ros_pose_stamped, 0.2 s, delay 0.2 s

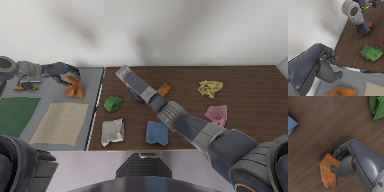R 504 -24 840, 10 -85 -51, -6 51 -86, 23, tips 15 28 124, 21 65 125, 4 66 125, -13 66 121, -28 68 109. L 496 365 1000, 15 -19 -97, -61 76 -24, 36, tips 15 -21 124, 21 -72 125, 4 -72 125, -12 -72 122, -28 -74 109. Base. Head 0 57. Camera 103 3 1471, 54 0 -84, 0 -100 0
right_pose: {position: {x: 0.5037, y: -0.0237, z: 0.8401}, orientation: {x: -0.050, y: 0.869, z: -0.492, w: 0.031}}
right_gripper: {position: 0.0230}
right_thumb: {thumb_x: 0.0154, thumb_y: 0.0276, thumb_z: 0.1241}
right_index: {index_x: 0.0208, index_y: 0.0655, index_z: 0.1251}
right_middle: {middle_x: 0.0040, middle_y: 0.0658, middle_z: 0.1249}
right_ring: {ring_x: -0.0125, ring_y: 0.0660, ring_z: 0.1214}
right_little: {little_x: -0.0277, little_y: 0.0680, little_z: 0.1091}
left_pose: {position: {x: 0.4956, y: 0.3647, z: 1.0003}, orientation: {x: -0.331, y: 0.936, z: -0.114, w: 0.040}}
left_gripper: {position: 0.0357}
left_thumb: {thumb_x: 0.0150, thumb_y: -0.0215, thumb_z: 0.1243}
left_index: {index_x: 0.0207, index_y: -0.0720, index_z: 0.1252}
left_middle: {middle_x: 0.0041, middle_y: -0.0724, middle_z: 0.1254}
left_ring: {ring_x: -0.0122, ring_y: -0.0724, ring_z: 0.1216}
left_little: {little_x: -0.0275, little_y: -0.0744, little_z: 0.1090}
base: {forward: 0.0000, left: 0.0000, turn_left: 0.000}
head: {pan: -0.001, tilt: 1.001}

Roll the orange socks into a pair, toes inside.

right_pose: {position: {x: 0.5024, y: -0.0125, z: 0.8416}, orientation: {x: -0.050, y: 0.879, z: -0.474, w: 0.029}}
right_gripper: {position: 0.0233}
right_thumb: {thumb_x: 0.0154, thumb_y: 0.0274, thumb_z: 0.1243}
right_index: {index_x: 0.0210, index_y: 0.0657, index_z: 0.1251}
right_middle: {middle_x: 0.0040, middle_y: 0.0660, middle_z: 0.1250}
right_ring: {ring_x: -0.0125, ring_y: 0.0654, ring_z: 0.1214}
right_little: {little_x: -0.0272, little_y: 0.0682, little_z: 0.1087}
left_pose: {position: {x: 0.4955, y: 0.3645, z: 1.0004}, orientation: {x: -0.331, y: 0.936, z: -0.114, w: 0.040}}
left_gripper: {position: 0.0356}
left_thumb: {thumb_x: 0.0151, thumb_y: -0.0214, thumb_z: 0.1243}
left_index: {index_x: 0.0214, index_y: -0.0712, index_z: 0.1245}
left_middle: {middle_x: 0.0040, middle_y: -0.0717, middle_z: 0.1248}
left_ring: {ring_x: -0.0123, ring_y: -0.0728, ring_z: 0.1216}
left_little: {little_x: -0.0275, little_y: -0.0742, little_z: 0.1089}
